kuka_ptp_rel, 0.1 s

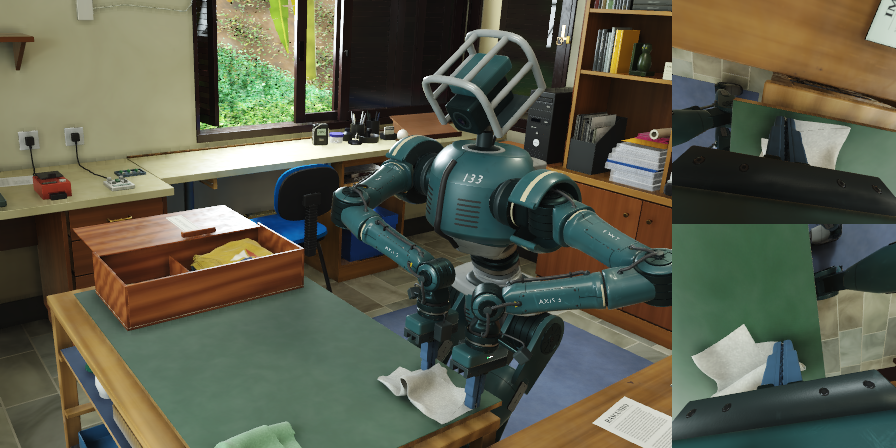R joints 83 -18 -103 76 86 -78 5, 331 182 26, 1 1 -100, -100 0 -1, 2. L joints 78 79 -98 125 73 -73 -40, 347 328 26, 6 0 -100, 100 2 6, 3. Torso joints 349. Base. Camera 1230 1089 764, -55 -77 -32, -82 57 3

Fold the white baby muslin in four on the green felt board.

R: PTP_REL {A1 0.27, A2 0.07, A3 0.34, A4 0.11, A5 0.20, A6 -0.30, A7 -0.04}
R: GRIP(0.1)
L: PTP_REL {A1 0.22, A2 0.13, A3 0.24, A4 0.10, A5 0.41, A6 -0.35, A7 -0.17}
L: GRIP(0.0)
